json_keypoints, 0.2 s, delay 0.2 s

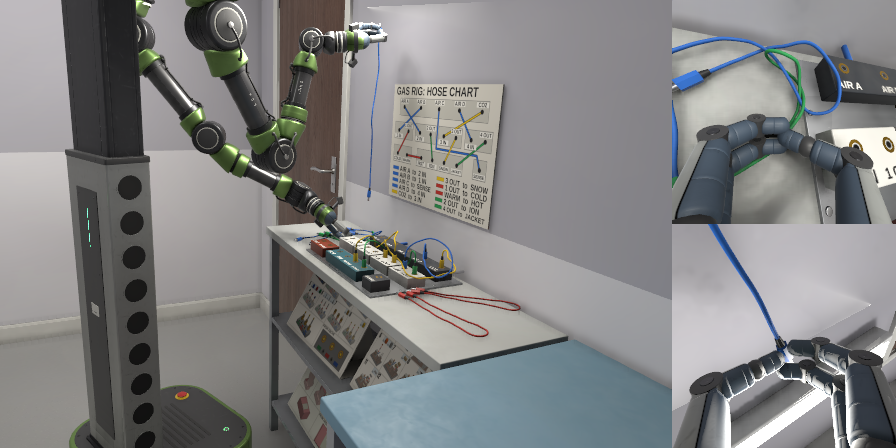R 612 -323 1527, 95 -7 32, -2 96 26, 0, tips 0 -8 131, 12 12 131, -12 -1 128. L 553 -289 864, 51 -52 -68, -51 -82 24, 0, tips 0 3 128, 12 -4 130, -12 -3 129. Base. Camera -721 -1387 1334, 72 65 -24, 68 -73 3
{"right": {"points": [498.3, -315.2, 1489.0, 611.9, -332.9, 1524.7, 611.5, -313.6, 1530.0], "thumb": [0.0, -8.1, 130.7], "index": [11.5, 11.9, 131.5], "middle": [-11.5, -0.6, 127.8]}, "left": {"points": [490.9, -227.1, 945.7, 547.4, -297.5, 866.0, 557.7, -281.1, 861.2], "thumb": [0.0, 2.7, 127.8], "index": [11.5, -3.7, 129.7], "middle": [-11.5, -2.9, 129.3]}, "base": [0.0, 0.0, 0.000]}

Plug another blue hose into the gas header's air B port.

{"right": {"points": [498.5, -315.3, 1488.9, 612.1, -333.2, 1524.6, 611.7, -313.6, 1529.9], "thumb": [0.0, 0.0, 125.7], "index": [11.5, -3.0, 122.3], "middle": [-11.5, -1.8, 126.5]}, "left": {"points": [489.4, -224.0, 961.1, 544.4, -296.8, 882.1, 557.6, -275.7, 875.9], "thumb": [0.0, 14.8, 128.8], "index": [11.5, -13.7, 130.7], "middle": [-11.5, -14.1, 130.5]}}
